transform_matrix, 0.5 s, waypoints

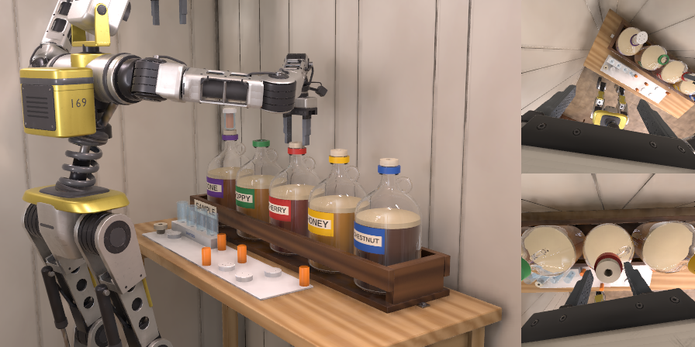R 470 -335 331, 0 0 -100, -10 -99 0, 56. L 427 122 671, 0 0 -100, 0 -100 0, 110. Base. Camera -1051 -1481 589, 75 63 -18, 64 -77 -1
right matrix: 0.995 -0.102 0.002 0.470 -0.102 -0.995 0.003 -0.335 0.002 -0.004 -1.000 0.331; gripper: 0.056
left matrix: 1.000 -0.001 -0.004 0.427 0.000 -1.000 0.005 0.122 -0.004 -0.005 -1.000 0.671; gripper: 0.110
base: 0.000 0.000 0.000

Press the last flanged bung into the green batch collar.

right matrix: 0.998 -0.056 0.003 0.446 -0.056 -0.998 0.004 -0.270 0.003 -0.004 -1.000 0.360
left matrix: 1.000 0.000 -0.003 0.427 0.000 -1.000 0.004 0.123 -0.003 -0.004 -1.000 0.671
